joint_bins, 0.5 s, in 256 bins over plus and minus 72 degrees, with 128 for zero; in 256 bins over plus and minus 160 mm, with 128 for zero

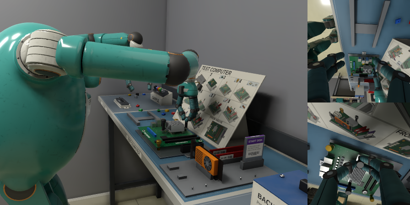R joints 87 36 -65 78 -98 93 -53, 525 -71 926, 0 0 -100, 38 -92 0, 7, tips 0 -12 145, 12 11 147, -12 13 146. L joints 80 76 -58 117 -72 74 58, 407 166 1013, 0 -38 -93, 100 0 0, 68, tips 0 43 145, 12 -42 147, -12 -42 147. Torso joints 476. Base. Camera 45 -966 1223, 35 91 -23, 94 -35 2

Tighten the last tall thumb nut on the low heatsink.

126 127 131 127 125 130 226 0 128 128 128 128 128 128 128 128 128 128 128 128 128 128 128 128 138 128 128 128 128 128 128 128 128 128 128 128 128 128
